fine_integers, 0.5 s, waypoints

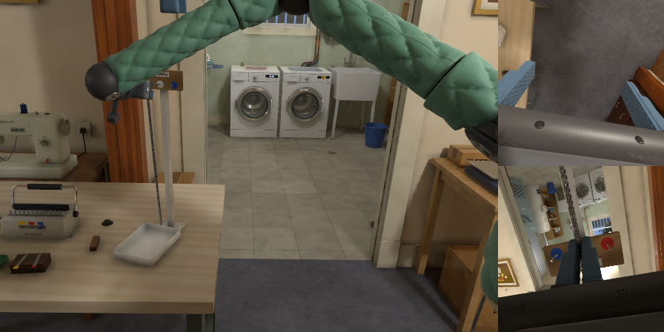R 845 -699 485, -30 -91 -30, 95 -31 0, 5. L 699 -108 715, 0 0 -100, 0 100 0, 110. Camera 644 439 705, -8 -93 -36, -100 7 3
84460,-69933,48477,16932,12211,-12467,502,69904,-10845,71452,23,-31405,-32,11000

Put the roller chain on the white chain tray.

88028,-61781,48635,17193,12520,-12165,3,69977,-10786,71418,23,-31414,-9,11000
